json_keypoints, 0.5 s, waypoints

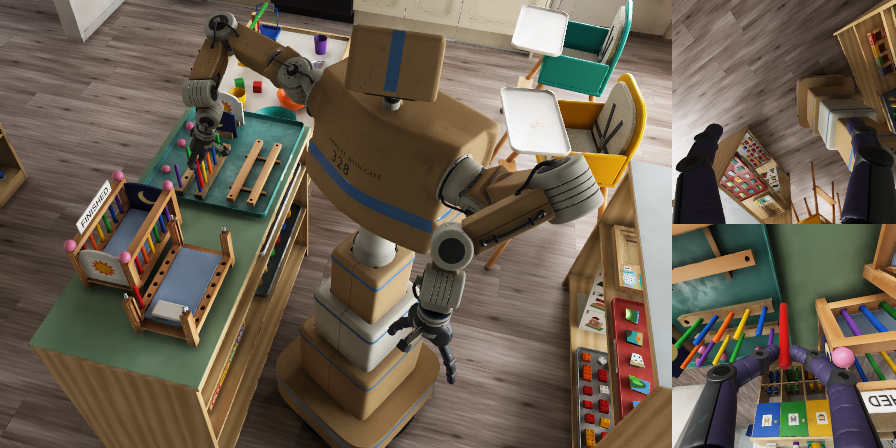R 200 -550 222, 9 -33 -94, 96 28 0, 7, tips 0 -12 146, 0 12 147. L 324 373 414, 0 0 -100, 0 -100 0, 126, tips 0 75 146, 0 -74 147. Base. Camera 861 604 1439, -49 -43 -76, -69 72 4
{"right": {"points": [189.2, -510.4, 334.6, 187.4, -553.6, 221.9, 213.1, -546.2, 221.8], "thumb": [0.0, -11.5, 145.7], "index": [0.0, 11.8, 146.6]}, "left": {"points": [323.9, 372.8, 534.2, 323.7, 299.8, 414.1, 323.7, 445.9, 414.2], "thumb": [0.0, 74.5, 146.0], "index": [0.0, -74.1, 146.5]}, "base": [0.0, 0.0, 0.000]}

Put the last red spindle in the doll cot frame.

{"right": {"points": [320.5, -401.2, 316.8, 341.8, -437.8, 204.1, 355.9, -423.7, 203.9], "thumb": [0.0, -2.9, 142.1], "index": [0.0, -0.2, 141.4]}, "left": {"points": [324.8, 373.1, 533.8, 324.6, 300.1, 413.8, 324.6, 446.2, 413.9]}, "base": [0.1, 0.1, 0.000]}
